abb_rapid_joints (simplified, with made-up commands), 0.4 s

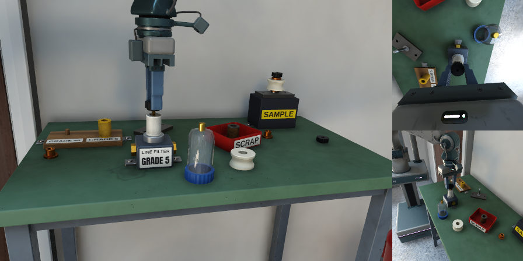R joints -4 46 45 72 -32 75 -145, 593 294 130, 0 0 -100, 24 -97 0, 32. Torso joints 473. Camera 605 -289 266, 12 94 -32, 99 -11 5
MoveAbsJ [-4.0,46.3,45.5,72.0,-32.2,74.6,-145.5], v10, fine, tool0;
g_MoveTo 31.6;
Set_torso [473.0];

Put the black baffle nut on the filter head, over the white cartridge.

MoveAbsJ [-4.1,46.7,45.2,72.5,-32.4,73.7,-145.2], v20, fine, tool0;
g_MoveTo 0.0;
